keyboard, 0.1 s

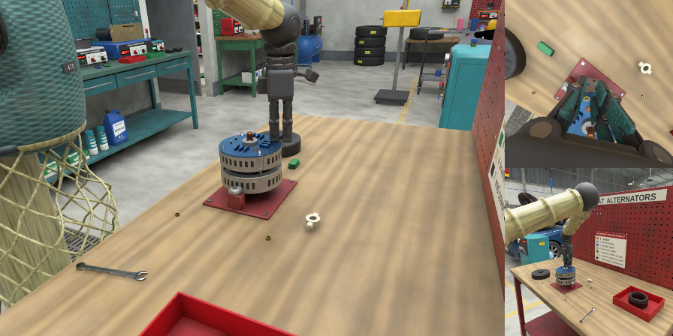R 56 274 775, 0 100 -1, -8 -1 -100, 17. Camera 424, -2 42 91, 100 4 0

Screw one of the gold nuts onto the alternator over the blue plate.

> a1 w3 q12
